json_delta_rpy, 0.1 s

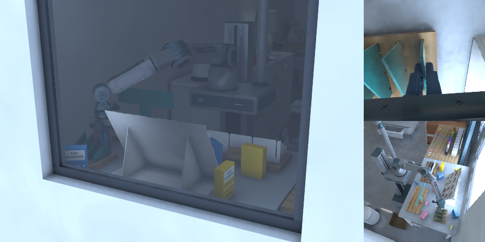R 672 -262 854, 0 0 -100, -5 100 0, 5. Base. Camera 2128 885 1507, -84 -45 -29, -47 88 -1

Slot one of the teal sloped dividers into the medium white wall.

{"arm": {"grip": 0.00}}
